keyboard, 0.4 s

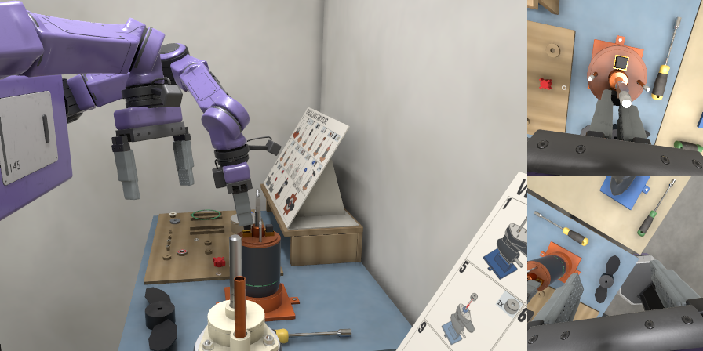R -163 200 686, 13 98 -12, -66 0 -75, 94. L -38 330 885, 17 98 3, 15 0 -99, 13. Base. Camera 535, 0 26 97, 100 0 0

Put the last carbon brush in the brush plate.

L> a1 f8 s1 x5
